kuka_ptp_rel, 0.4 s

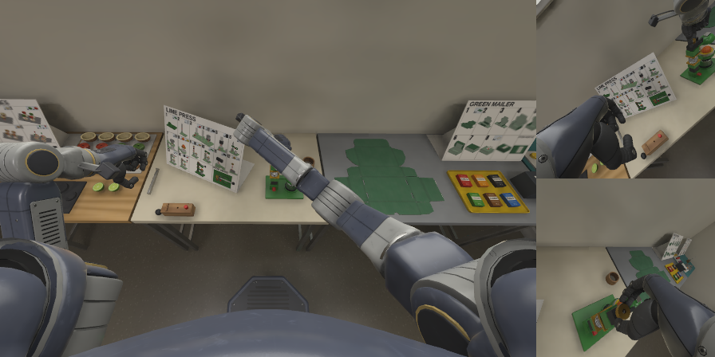R joints -16 50 -39 51 -8 -98 96, 582 -29 244, 0 0 -100, 57 -82 0, 29, tips 15 23 125, 23 66 124, 6 68 124, -10 42 57, -23 41 52. L joints 89 42 -61 117 55 -93 -8, 402 359 382, 0 0 -100, -98 17 0, 12, tips 17 -28 106, 17 -66 108, 6 -43 74, -10 -41 66, -22 -39 60. Torso joints 820. Base. Head 0 58. Camera 103 3 847, 53 0 -85, 0 -100 0

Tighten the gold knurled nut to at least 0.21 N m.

R: PTP_REL {A1 17.52, A2 -10.23, A3 -7.65, A4 20.29, A5 7.84, A6 21.33, A7 -43.23}
L: PTP_REL {A1 -0.02, A2 0.06, A3 0.07, A4 -0.35, A5 0.10, A6 0.13, A7 -0.22}
L: GRIP(12.1)
